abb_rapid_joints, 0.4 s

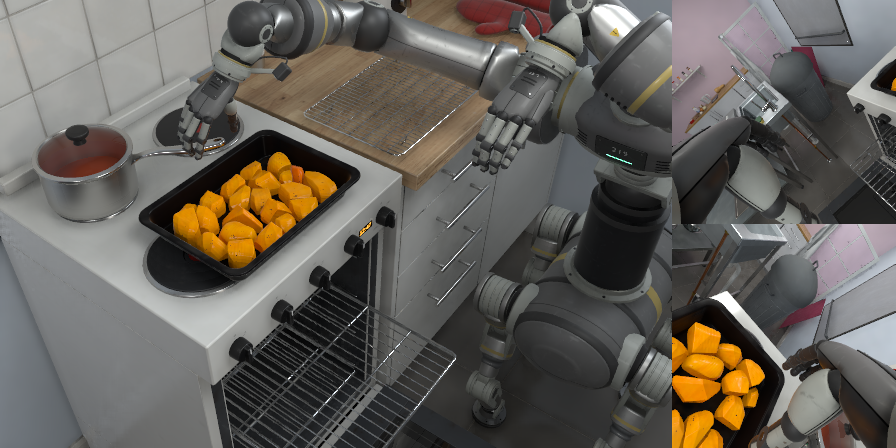R joints 159 74 -106 75 86 -76 -3, 686 -551 1091, -4 -17 -99, 100 -1 -4, 77, tips 13 -6 104, 18 84 105, 3 85 105, -10 85 102, -24 84 88. L joints 150 10 -67 93 80 -106 76, 597 -83 1228, 5 -5 -100, -99 11 -5, 77, tips 13 6 104, 18 -84 105, 3 -85 105, -10 -85 102, -23 -84 88. Torso joints 126. Camera 1376 237 1817, -59 -45 -67, -61 79 0
T_ROB_R: MoveAbsJ [158.9,74.0,-106.4,75.3,86.1,-75.6,-2.7], vmax, fine, tool0;
T_ROB_R: g_MoveTo 77.3;
T_ROB_R: Set_thumb [12.7,-5.6,104.4];
T_ROB_R: Set_index [17.6,83.6,105.5];
T_ROB_R: Set_middle [3.4,85.0,105.2];
T_ROB_R: Set_ring [-10.5,85.0,102.2];
T_ROB_R: Set_little [-23.6,84.1,87.7];
T_ROB_L: MoveAbsJ [150.2,9.8,-66.7,92.8,79.9,-105.7,75.5], vmax, fine, tool0;
T_ROB_L: g_MoveTo 77.5;
T_ROB_L: Set_thumb [12.8,5.8,104.2];
T_ROB_L: Set_index [17.7,-83.6,105.5];
T_ROB_L: Set_middle [3.4,-84.9,105.2];
T_ROB_L: Set_ring [-10.5,-85.2,102.1];
T_ROB_L: Set_little [-23.5,-84.2,87.7];
Set_torso [126.1];

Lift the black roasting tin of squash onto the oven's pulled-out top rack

T_ROB_R: MoveAbsJ [151.9,70.7,-101.3,73.3,79.4,-74.9,-3.2], vmax, fine, tool0;
T_ROB_R: g_MoveTo 45.6;
T_ROB_R: Set_thumb [12.8,12.1,104.3];
T_ROB_R: Set_index [17.6,67.0,105.3];
T_ROB_R: Set_middle [3.4,67.4,105.2];
T_ROB_R: Set_ring [-10.4,67.3,102.2];
T_ROB_R: Set_little [-22.7,73.3,91.6];
T_ROB_L: MoveAbsJ [144.7,10.8,-67.4,104.2,73.3,-92.2,76.4], vmax, fine, tool0;
T_ROB_L: g_MoveTo 45.9;
T_ROB_L: Set_thumb [12.9,-11.8,104.7];
T_ROB_L: Set_index [17.6,-67.0,105.3];
T_ROB_L: Set_middle [3.4,-67.3,105.2];
T_ROB_L: Set_ring [-10.5,-67.5,102.2];
T_ROB_L: Set_little [-23.5,-73.4,91.7];
